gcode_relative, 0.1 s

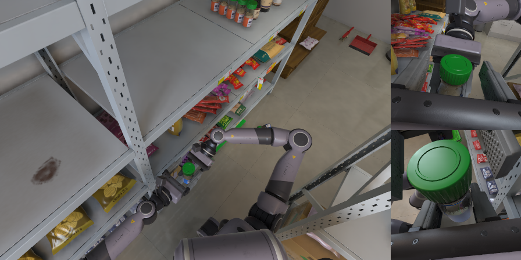R 357 -190 182, 1 84 -54, 100 -2 -1, 46. L 357 -199 255, 3 -99 -14, -100 -3 0, 80. Camera 162 53 1023, 32 -44 -84, -75 -65 6

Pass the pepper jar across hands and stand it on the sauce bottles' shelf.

T1 G91 G1 X-0.1 Y-7.8 Z5.3 A0.0 B0.0 C0.0 S36.4
T2 G91 G1 X-0.6 Y8.0 Z1.1
